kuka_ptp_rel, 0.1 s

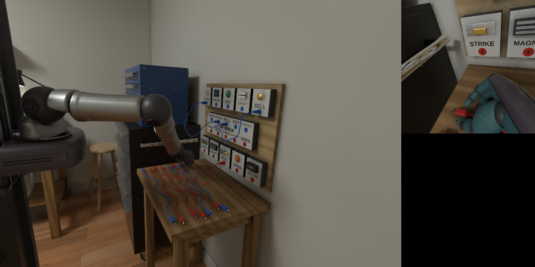R joints 29 90 52 87 -20 -10 -2, 626 224 34, -3 72 -70, 100 4 0, 9, tips 14 29 125, 15 64 126, 6 43 74, -10 40 66, -21 39 60. Torso joints 730. Base. Camera 200 -785 456, 46 86 -23, 89 -46 4

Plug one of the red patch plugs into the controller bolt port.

PTP_REL {A1 0.25, A2 1.14, A3 0.48, A4 -0.62, A5 -0.83, A6 0.60, A7 -0.41}
GRIP(8.7)
